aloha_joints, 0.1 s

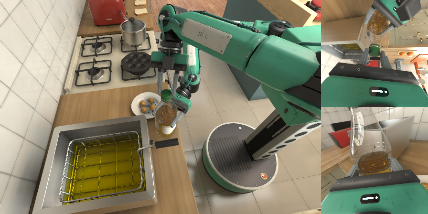R joints 85 34 -97 112 -5 -34 -87, 659 37 136, 71 69 -14, 69 -72 -1, 79. L joints 126 -1 -114 68 106 -106 127, 644 17 282, 18 51 -84, -94 34 0, 35. Torso joints 600. Camera 709 364 689, -7 -57 -82, -99 15 -2
[2.199, -0.025, -1.984, 1.179, 1.856, -1.845, 2.213, 0.32, 1.491, 0.600, -1.699, 1.951, -0.088, -0.592, -1.524, 0.72, 0.600]

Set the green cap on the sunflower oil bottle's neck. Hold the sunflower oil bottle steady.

[2.199, -0.025, -1.984, 1.180, 1.857, -1.846, 2.214, 0.43, 1.493, 0.600, -1.700, 1.952, -0.089, -0.594, -1.527, 0.63, 0.600]
